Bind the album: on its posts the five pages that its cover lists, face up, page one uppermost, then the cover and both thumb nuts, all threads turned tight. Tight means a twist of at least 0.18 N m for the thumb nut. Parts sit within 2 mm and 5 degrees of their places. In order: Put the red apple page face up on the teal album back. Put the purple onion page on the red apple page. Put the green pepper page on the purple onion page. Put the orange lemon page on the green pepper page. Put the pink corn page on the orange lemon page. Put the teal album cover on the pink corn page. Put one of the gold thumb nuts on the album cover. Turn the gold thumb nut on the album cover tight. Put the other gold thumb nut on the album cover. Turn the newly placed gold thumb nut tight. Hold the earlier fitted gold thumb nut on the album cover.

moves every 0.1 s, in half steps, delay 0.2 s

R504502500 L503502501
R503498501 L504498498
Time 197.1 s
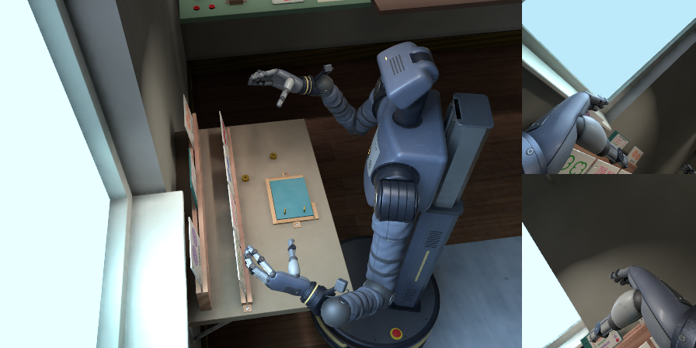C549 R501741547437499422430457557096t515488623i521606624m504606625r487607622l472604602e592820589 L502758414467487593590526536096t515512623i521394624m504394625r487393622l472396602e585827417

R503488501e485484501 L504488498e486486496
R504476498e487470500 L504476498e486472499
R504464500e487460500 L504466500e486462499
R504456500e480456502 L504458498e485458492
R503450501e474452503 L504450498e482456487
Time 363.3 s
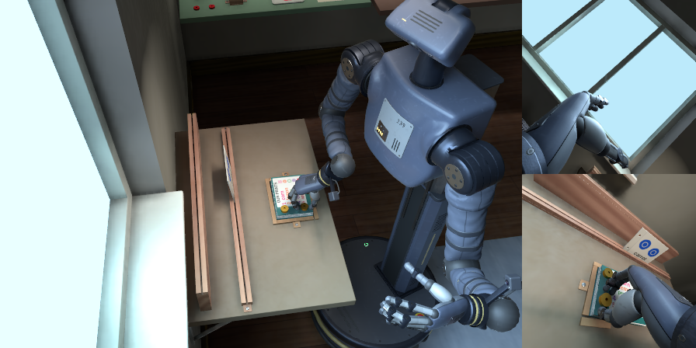C549 R530816490500600500401500515031t515523625i524570626m506570626r490542558l478541553e561781568 L565717365420487558554526580096t515512623i521394624m504394625r487393622l472396602e632786415

R503502501501466502500r500500502l500500502
R503504501500434500500r500500502e436458550
R501502502500406500500r500500502
R501502502500394500500r500500502l500500501
R504502503499392498500e403400560
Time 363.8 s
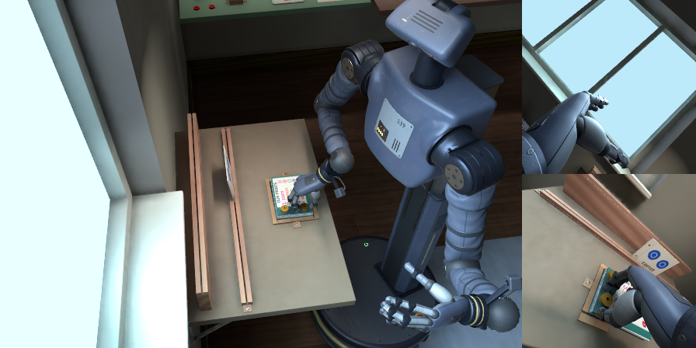C549 R530816490500600500401500487032t515523625i524570626m506571626r490541564l478539558e555776576 L566717365420487558554526580096t515512623i521394624m504394625r487393622l472396602e632786415

R504500503499392498500l501500501
R504500503499394498500
R503502501497402499500
R501500502497414499500
R501500502497420499500
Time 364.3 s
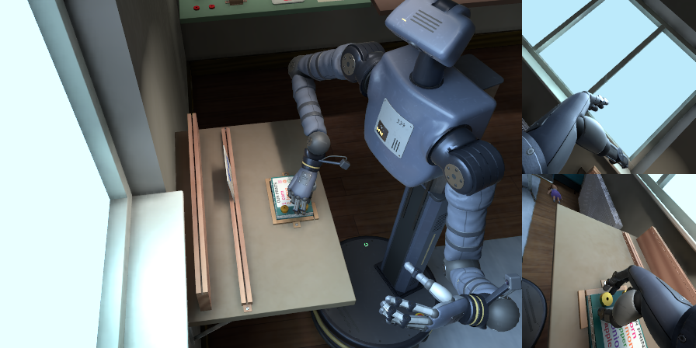C549 R531816490500600501459501409032t515523625i524570626m506571626r490541566l479539559e533751592 L565717365420487558554526580096t515512623i521394624m504394625r487393622l472396602e632786415

R501500502499424498500
R502500499499426498500e426460447
R504500498500424500500
R502500499500422500500
R504500498499420498500
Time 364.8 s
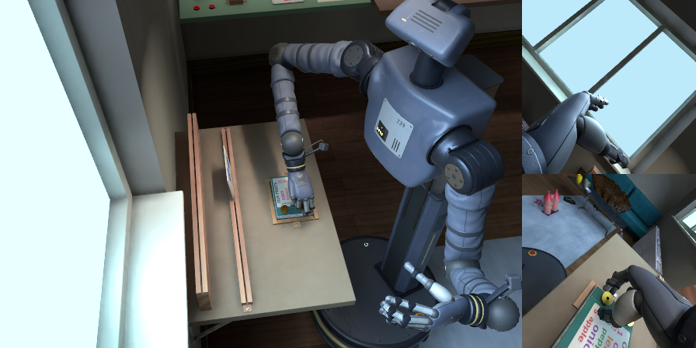C549 R531816491500600500533500406032t515523625i524570626m506571626r490541566l479540559e517737587 L565717365420487558554526580096t515512623i521394624m504394625r487393622l472396602e633786415

R504502500500410500500
R504502500500398500500e454512402
R504500500502392499500
R502500499502392499500
R503502501500392500500e468508383
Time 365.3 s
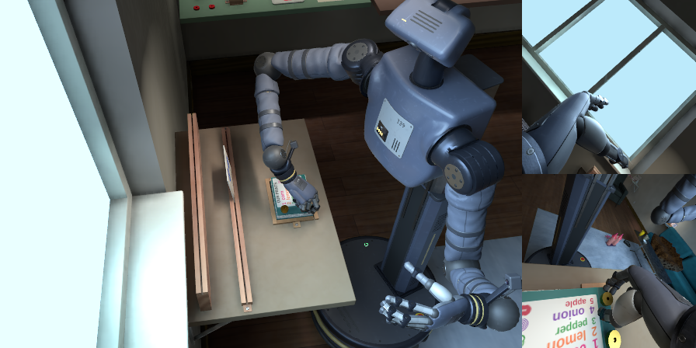C549 R530816491500600499592500461032t515523625i524570626m506571626r490541566l479540559e505736570 L565717365420487558554526580096t515512623i521394624m504394625r487393622l472396602e632786415

R504502503501390502500
R503502501501392502500
R504502500501392502500t500505500i499494500m500495500
R503502501501392502500t500506500i499493500m500494500e494490401
R503502501501396502500i500493500m500494500
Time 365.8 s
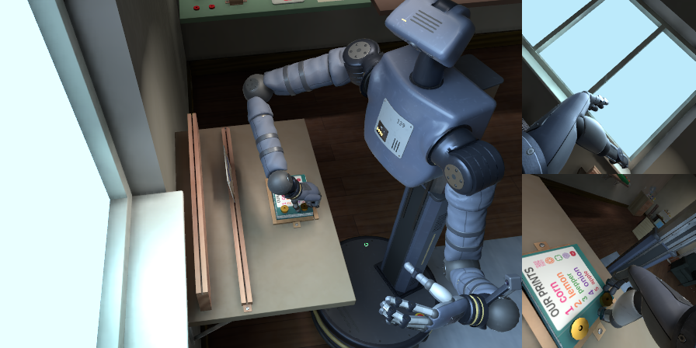C549 R530816490501600499581500559032t515523625i524570626m506571626r490541566l479540559e498737544 L565717365420487558554526580096t515512623i521394624m504394625r487393622l472396602e633786415

R502500499501416502500t499500499i500495499m500494499
R503500501501444502500t500505499m500498499
R503502501501490502500t500511497i499494498m500496498r500500498l500500498
R503502501500536500500t501518495i498492497m500493496r500500497
R501502502500574500500t501511497i499494498m500495498l500500497
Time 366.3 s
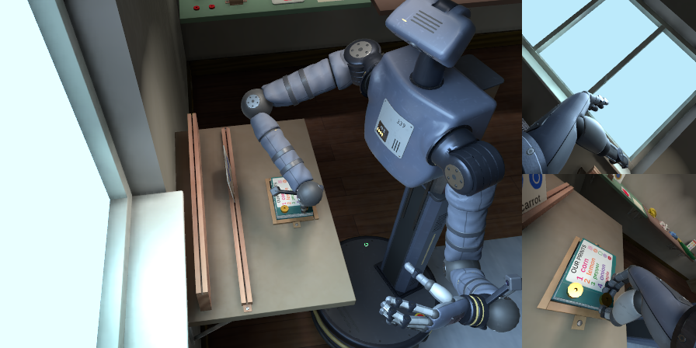C549 R530816490501600500510500599021t515527624i524563626m506564626r490541566l479540559e497735526 L566717365420487558554526580096t515512623i521394624m504394625r487393622l472396602e632786415

R504502503500598500500m500495498r500500497e499506562
R504502503498606501500r500500497l501501498
R503502501498608501500t502512497m500494498l501501498
R501502502500608500500t502510497m500495498r500500497l500501498
R501502502500606500500l500500498e515500587
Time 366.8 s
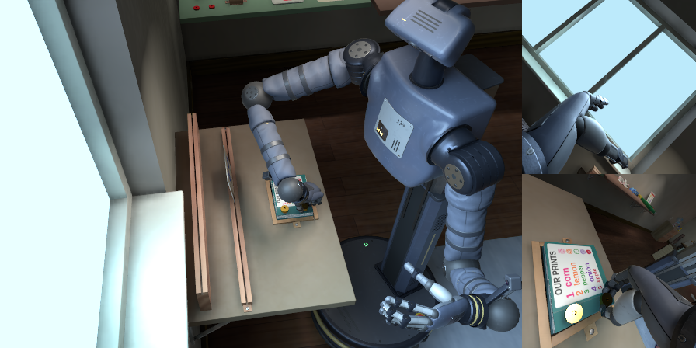C549 R530816490500600500571500570019t515530624i524562625m506564625r490541561l479540556e497737540 L565717365420487558554526580096t515512623i521394624m504394625r487393622l472396602e632786415

R503502501500606500500r500501497l500500498
R503502501498606501500t502511497m500494498l500501498
R502502504498606501500t501510497m500495498e530490581
R501502502500604500500t501510498r499501498l500501499
R503502501500596500500t502511497i498493498m500494498
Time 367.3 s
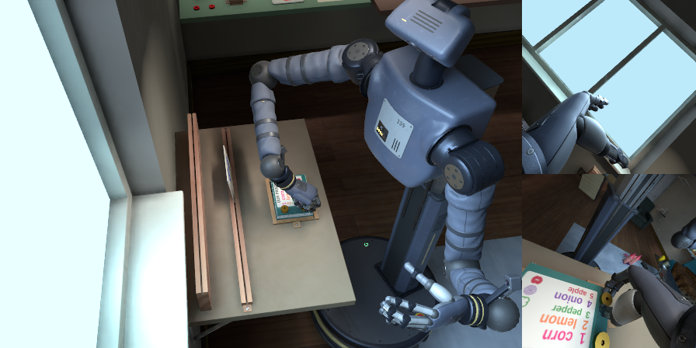C549 R530816490500600500597500475019t515530624i524563625m506564625r490541558l479541552e504737567 L565717365420487558554526580096t515512623i521394624m504394625r487393622l472396602e632786415

R503502501499586503500t502513496m500493497r499501499l500500499
R503502501501576502500t502511497m500494498r500501499
R503502501500570500500t501513496i499492497m500493497
R504502500500570500500t501514496i498491497m500492497
R504502500500570500500t500509498i499493498m500495498
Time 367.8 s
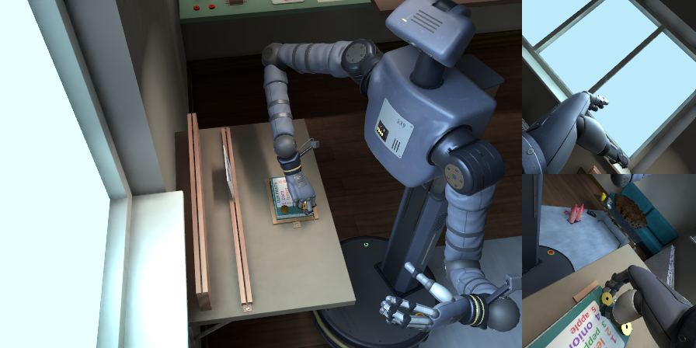C549 R530816490500600500543500410019t516530624i524563625m506564625r490542556l478542551e514735585 L566717365420487558554526580096t515512623i521394624m504394625r487393622l472396602e633786414

R504502500501574502500
R503502501499580503500i499494498
R503502501499590503500t502510497
R503502501501600502500
R503502501501604502500t502511497e555594454
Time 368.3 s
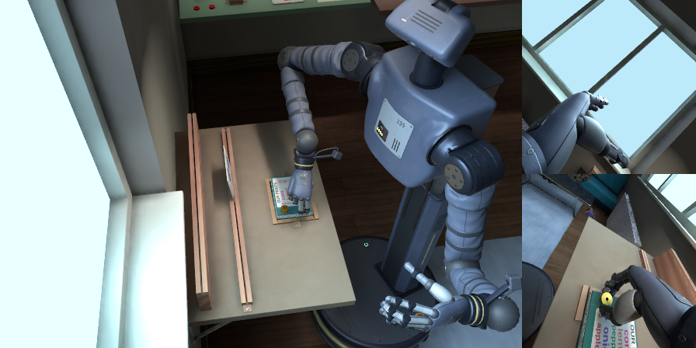C549 R531816490500600500475500403019t515529624i524562625m506564625r490543556l478542551e528745592 L565717365420487558554526580096t515512623i521394624m504394625r487393622l472396602e633786414

R501502502499606503500t502513496i498493498m499494498
R500502500499608503500t501514496i498492498m499493498e561600415
R502502499501604502500t501512497i499494498m500495498
R503500501503584501500t500504499i500498499m501499499
R503500501503560501500t500499500i500501500m501502500
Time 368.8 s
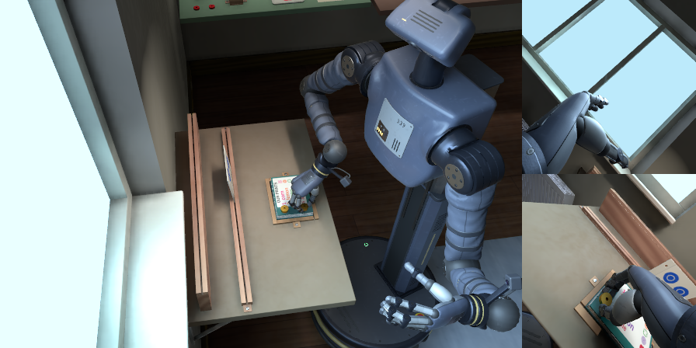C549 R530816490500600499405500468018t516529624i524562625m506563625r490543556l478542551e547770581 L566717365420487558554526580096t515512623i521394624m504394625r487393622l472396602e632786415

R503502501501532502500t500498500i500503500m500503500
Rt501497500i500504500m500504500
Rt501496500i500504500m500504500
Ri500503500
R503502501502496499500t499498500i500503500r500498504l500499504
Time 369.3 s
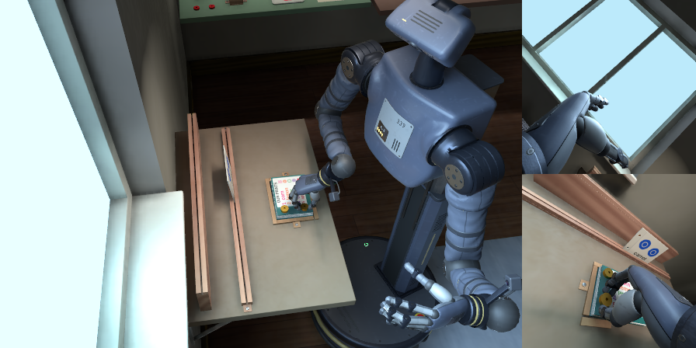C549 R530816490499600500401499516024t515527624i524565625m506567625r490543556l478542551e558781568 L565717365420487558554526580096t515512623i521394624m504394625r487393622l472396602e632786415

R503502501500484500500m500501500r500499503l500499503e470492503
R501502502500466500500r500498507l501498506
R501504502500434500500i499501500r500499504l500499503
R503504501500406500500l500500503
R504502503500394500500r500500502l500500502e409406572
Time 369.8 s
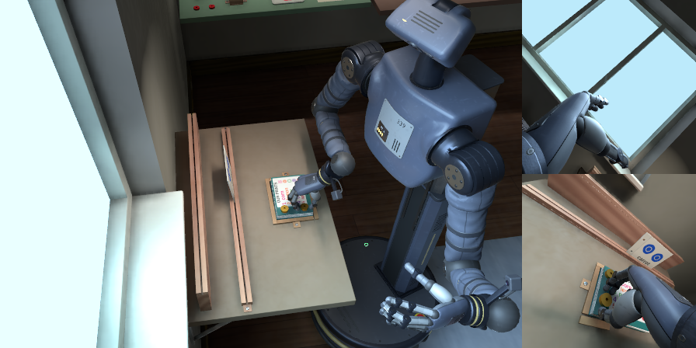C549 R530816490500600501400500502031t515524624i524569625m507570625r490541560l478540554e554778572 L565717365420487558554526580096t515512623i521394624m504394625r487393622l472396602e632786415

R504502503499392498500r500500502
R503502501499394498500r500500502
R503502501499394498500r500500502l501500501
R504500503497402499500r500500502
R502500504497412499500
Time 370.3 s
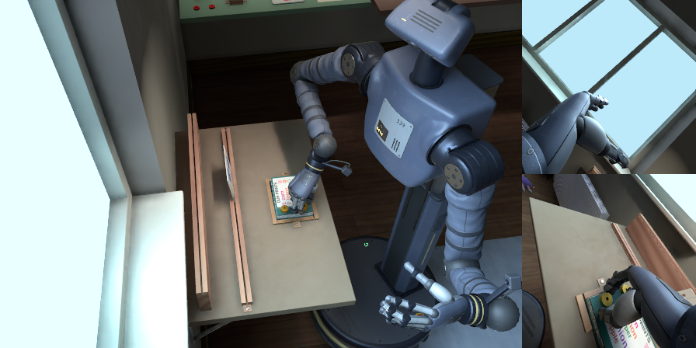C549 R531817490499600501441501419031t515523624i523570625m507570625r490540564l478540558e535755590 L565717365420487558554526580096t515512623i521394624m504394625r487393622l472396602e632786415

R501500502499418498500l500499501
R500500500499424498500e423448455
R502500499497428499500
R502502499499426498500
R503502501500422500500e440478430
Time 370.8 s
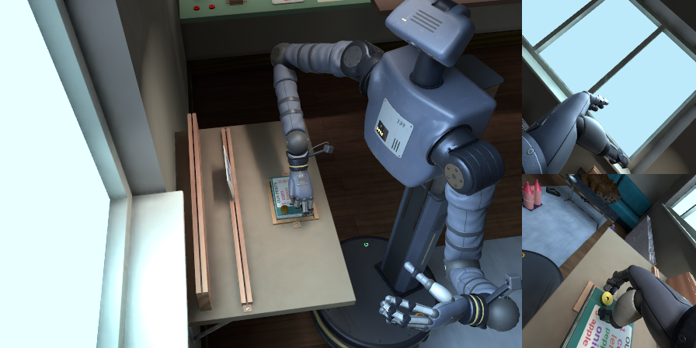C549 R530816491500600500520500402031t515523624i523570625m507570625r490540566l479539560e518738588 L565717365420487558554526580096t515512623i521394624m504394625r487393622l472396602e632786415

R504500498500416500500
R504500498500406500500
R506500499502396499500
R504500500502394499500
R504500500500392500500e464508388
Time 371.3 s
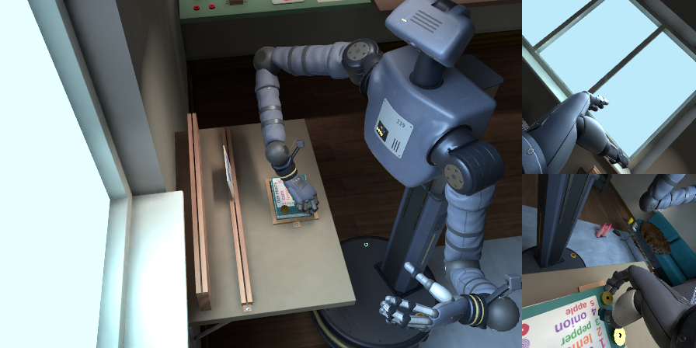C549 R530816491499600499583500444031t515523624i523570625m507570625r490540566l478539560e505733573 L565717365420487558554526580096t515512623i521394624m504394625r487393622l472396602e633786414

R504502500500392500500
R503502501503392501500
R503502501503392501500e485498388
R503502501501392502500t500504500i500495500m500495500
R503502501501394502500i500491500
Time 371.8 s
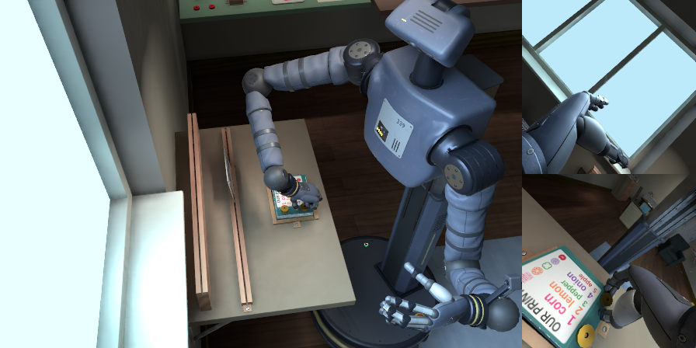C549 R530816490501600499591500541031t515523624i523570625m507570625r490540566l478539560e497735548 L565717365420487558554526580096t515512623i521394624m504394625r487393622l472396602e632786415

R503502501501400502500t500504500i500496500e502490415
R503502501501420502500t500504500i500496500m500495500
R503502501501454502500t499500500i500499500m499500500
R503502501500500500500t500506498i500496499m500498499r500500499l501501499
R501502502500544500500t501512497i499493498m500495498r500500497l501500497
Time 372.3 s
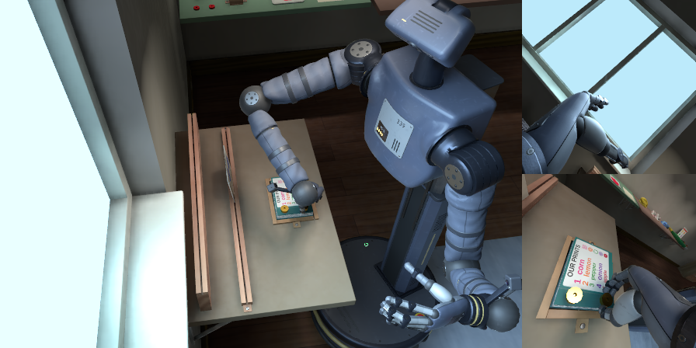C549 R530816490501600500521500598022t515527624i524564625m507565625r490540566l478539560e496732525 L565717365420487558554526580096t515512623i521394624m504394625r487393622l472396602e633786414

R501502502500580500500t501512497m500494498
R503502501500600500500r500500497l501500497e499508569
R504500503500606500500t503511497i499492498m499494498r500500497l501500497
R503500501498606501500t503512497
R503502501498606501500r500500497l500500498e513506586
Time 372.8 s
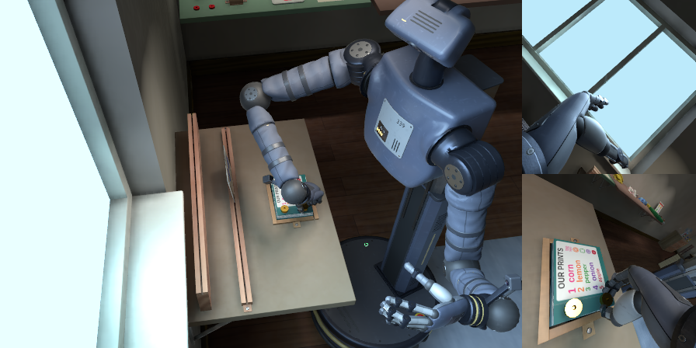C549 R530816490501600500563499578019t514529624i524563625m506564625r490540563l479539557e496734535 L565717365420487558554526580096t515512623i521394624m504394625r487393622l472396602e632786414

R501502502500606500500t502514496i498491497r500500497l500500498
R501500502500606500500t502511497i498492498l500500498e523498588
R501502502500606500500t502510498i498493498m501496499r500501498l500501498
R503502501499604503500t502512497i498492497m501495498
R504502503499600503500t502514496i498490497m500494498r499501498e529488566
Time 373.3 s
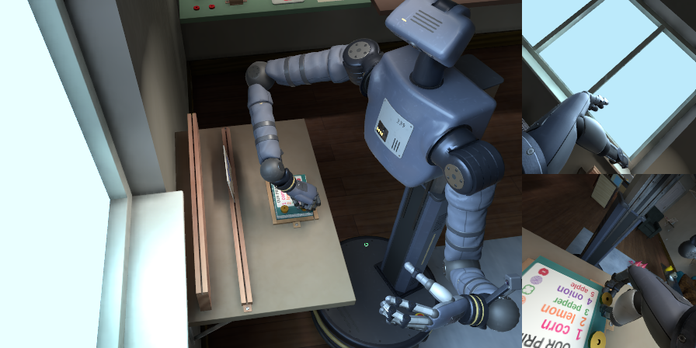C549 R530816490501600500599499487018t515530624i524563625m505563625r491540559l479539553e501734562 L565717365420487558554526580096t515512623i521394624m504394625r487393622l472396602e632786415

R502502504498590501500t502515496r499501499l500501499
R504502503500580500500
R505502502501572502500m500493497r500502499l500501499
R504502500501568502500l500501499
R504502500500570500500
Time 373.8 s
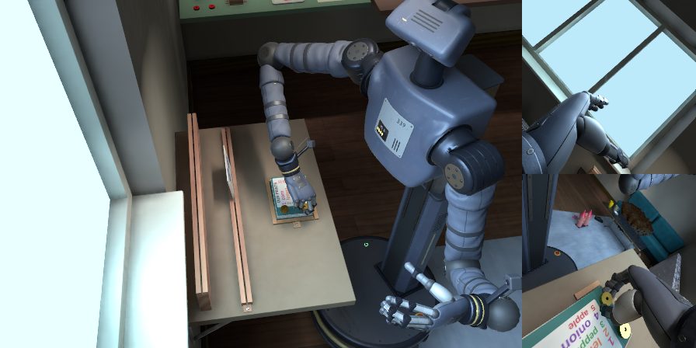C549 R530816490501600500551500414018t515530624i524564626m506563625r490541557l478541551e510732582 L566717365420487558554526580096t515512623i521394624m504394625r487393622l472396602e632786415

R504502500500570500500
R504502500501574502500
R503502501499580503500
R503502501499592503500
R503502501498600501500
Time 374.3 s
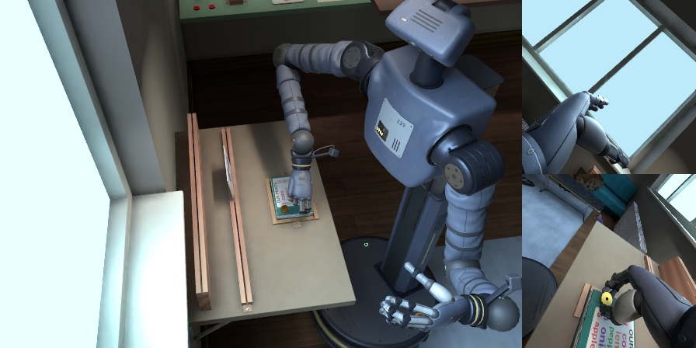C549 R530816490500600501487501401018t515530624i524564626m506563625r490543556l478542551e524742591 L565717365420487558554526580096t515512623i521394624m504394625r487393622l472396602e632786415

R503502501498604501500e546592450
R502502499501606502500
R500502500503608501500
R503502501503600501500t502510497i499494498m500497499
R503502501501580502500t500503500i500499500m500499500e538564415
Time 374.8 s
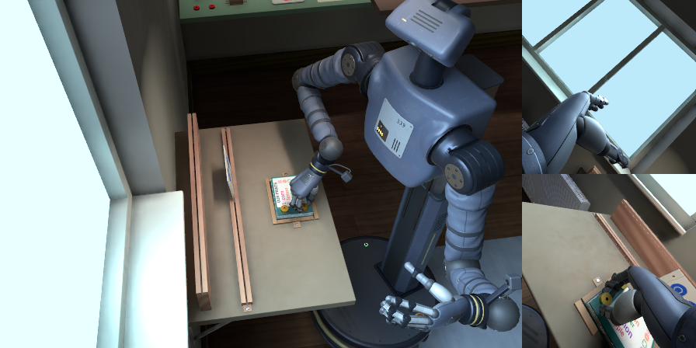C549 R530816490500600499412500453018t515529624i524563626m506562625r490543556l478542551e540765584 L565717365420487558554526580096t515512623i521394624m504394625r487393622l472396602e633786414

R503500501501554502500t500499500i500502500m500502500
R503500501503526501500t500498500i500503500m500503500
R503502501t501497500i500504500m500504500
Rt501496500i500506500m500505500r500500501l500500501
Rm500504500r500499502l500499503
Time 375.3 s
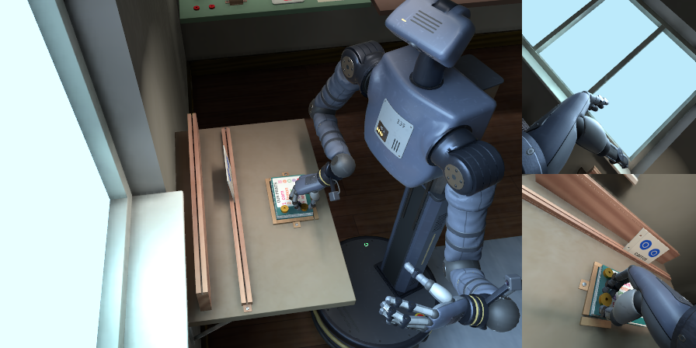C549 R530816490500600500401500515022t514527625i524565626m506564625r490543556l478542551e553780568 L565717365420487558554526580096t515512623i521394624m504394625r487393622l472396602e633786414

Rm500503500r500498506l501497504
R503504501500494500500r500499504l500499504
R503504501500480500500l500499502
R503504501500460500500r500500502l500500502
R501502502500430500500
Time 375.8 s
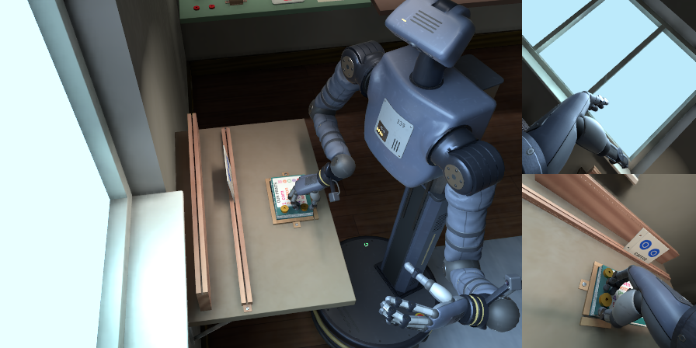C549 R530816490500600500401500514032t515523625i524571626m506570625r490541561l478539555e552779568 L565717365420487558554526580096t515512623i521394624m504394625r487393622l472396602e632786414

R501502502500404500500r500500502l501500502e421418572
R502502504498396501500r500500502
R504502503497394499500r500500502l501500502
R505502502499392498500r500500502l500500502
R504502503499396498500e423408517
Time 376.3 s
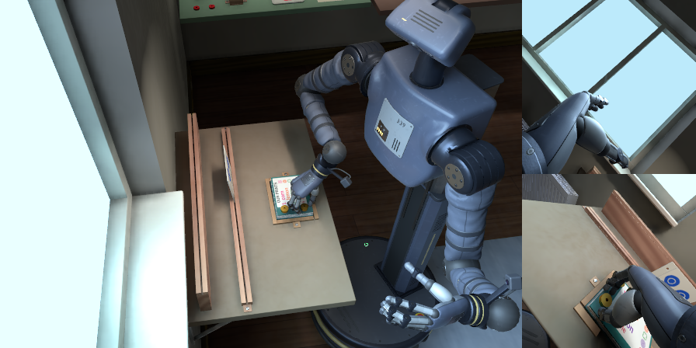C549 R530817490499600501415500447032t515523625i524571626m506570625r490541563l479539557e539763585 L565717365420487558554526580096t515512623i521394624m504394625r487393622l472396602e632786415

R502502504499406498500r500499501l500500501
R499502503499414498500r500499501
R501502502497420499500
R503502501497428499500
R503500501499432498500
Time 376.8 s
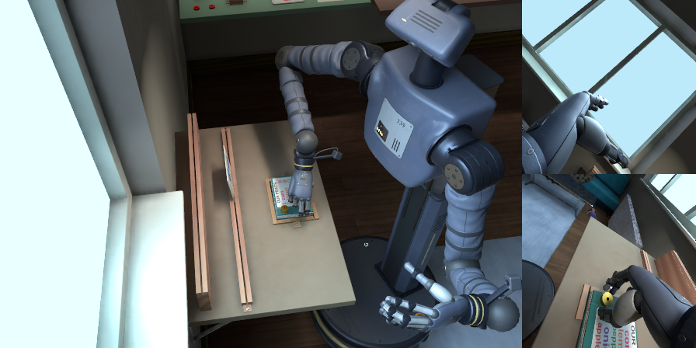C549 R531817490500600501493501400032t516523625i524571626m506570625r490540566l479539559e522741590 L565717365420487558554526580096t515512623i521394624m504394625r487393622l472396602e633786415

R502502499500430500500t499500500e429456432
R502502499500428500500
R502502499500424500500
R504502500500412500500
R504502500500400500500i499499500
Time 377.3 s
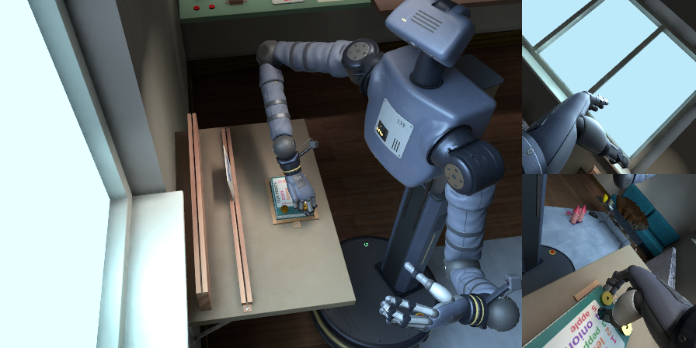C549 R530817491500600500557500418032t515524625i524571626m506570625r490540566l479539559e507729579 L565717365420487558554526580096t515512623i521394624m504394625r487393622l472396602e633786415

R504502500500394500500e462514396
R504502500502392499500
R503500501503392501500
R504500500501394502500e480502383
R503502501500394500500
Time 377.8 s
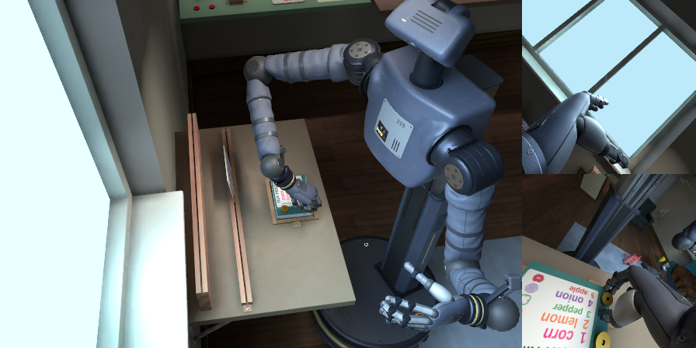C549 R530817491500600499600500496031t515524625i523570626m506570625r490540566l479539559e498731558 L565717365420487558554526580096t515512623i521394624m504394625r487393622l472396602e633786414

R503502501501394502500t500506500i500494500m500496501
R503502501501394502500t500511500m500490501e499494398
R503502501501398502500t500506500i500494500m500490500
R503502501501418502500t500500499i500494500
R503502501501448502500t499508498i500496499m500496498
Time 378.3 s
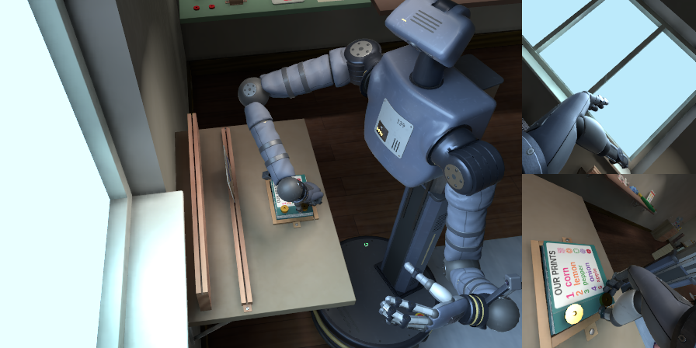C549 R530816490501600499556500583023t515528625i523566626m506566626r490540566l479539559e495730531 L565717365420487558554526580096t515512623i521394624m504394625r487393622l472396602e633786415

R503502501501496502500t500520494i499492497m500492496r500500497l500500498
R503502501500540500500t501530489i498488495m500488493l501500497
R503502501500576500500t501526491i498489496m499488494r500500497e495506550
R501502502500598500500t502520493i499492497m499489495r500500497l501501497
R502502504498606501500r500500497
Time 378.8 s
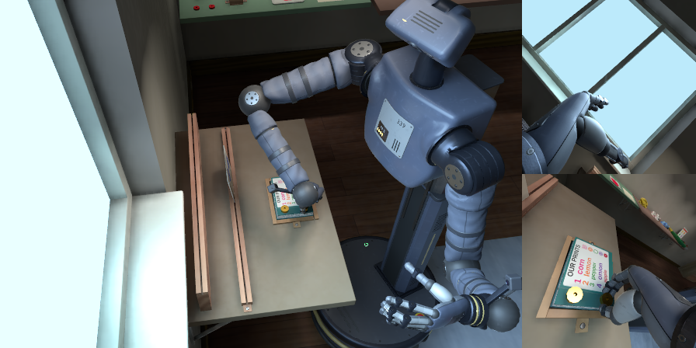C549 R530817490500600500532499595018t515530624i523562625m507564626r490540564l479539558e496730525 L565717365420487558554526580096t515512623i521394624m504394625r487393622l472396602e633786414

R504502503498608501500r500500497l500500498e505506588
R503500501500606500500r500500497l500500498
R503500501500606500500l500500498
R503502501498606501500r500501497l500501498e522500591
R503502501498606501500l500501498
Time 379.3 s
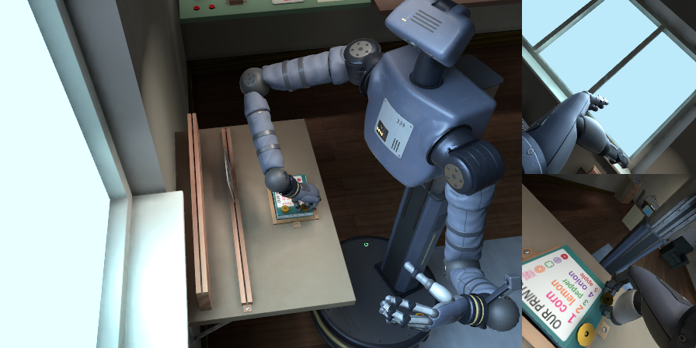C549 R530817490500600500597499525018t515531624i524563625m506564626r490540560l479540554e496731549 L565717365420487558554526580096t515512623i521394624m504394625r487393622l472396602e632786415

R501502502500604500500
R500500500500600500500r499501499l500501499e527492563
R503502501500588500500
R504502500500578500500t502520493i498490497m500488495r499502499e527508542
R504502500501572502500t502523491i498489496m500486494e537528539
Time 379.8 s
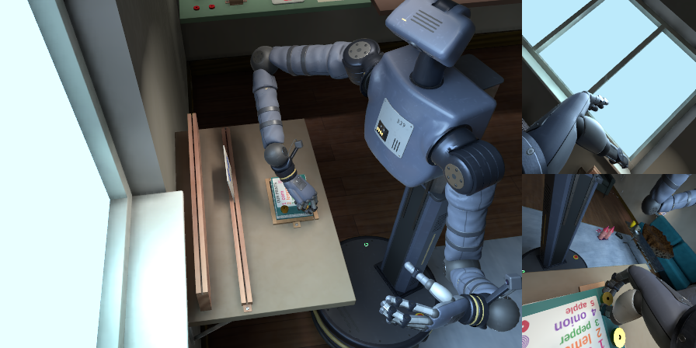C549 R530817491501600500574500433018t515531624i524563625m506564626r490541557l478541551e505729574 L566717365420487558554526580096t515512623i521394624m504394625r487393622l472396602e632786415

R504502500501568502500t502519494i498491497m499488495
R504502500500568500500
R504502498498570501500
R502502499499574503500t503520493i498491497
R500502500501578502500t505524491i498490497m500486494
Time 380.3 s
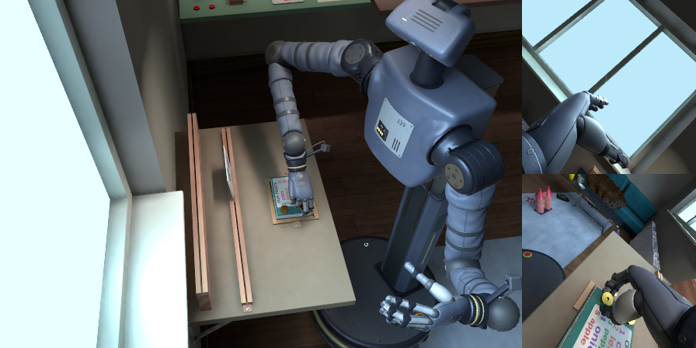C549 R531817491501600500514500401018t515531624i524563625m506564626r490543556l478542551e517736588 L566717365420487558554526580096t515512623i521394624m504394625r487393622l472396602e632786415

R500502500501578502500
R500500500499574503500t505525491i498489497
R500500500499568503500t506527489i498488496m499484493e521556472
R500502500501560502500
R500502500501548502500t506528489
